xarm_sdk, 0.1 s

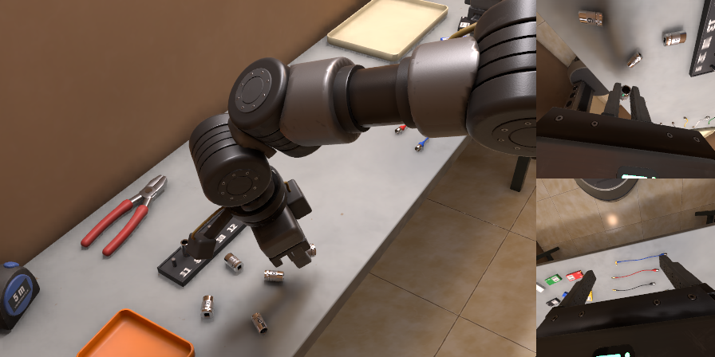R 497 31 943, 0 0 -100, 0 100 0, 110. L 558 480 855, -12 -37 -92, 83 -55 12, 17. Camera 245 907 1429, 48 -59 -65, -80 -59 -6
right.set_servo_cartesian([496.9, 31.2, 942.7, -180.0, 0.0, 180.0])
right.set_gripper_position(850)
left.set_servo_cartesian([557.8, 480.3, 854.8, 172.7, 21.8, 53.6])
left.set_gripper_position(133)

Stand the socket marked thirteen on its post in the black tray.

right.set_servo_cartesian([497.2, 31.5, 942.4, -180.0, 0.0, 180.0])
left.set_servo_cartesian([578.1, 485.6, 866.9, 168.3, 11.1, 52.3])
left.set_gripper_position(1)
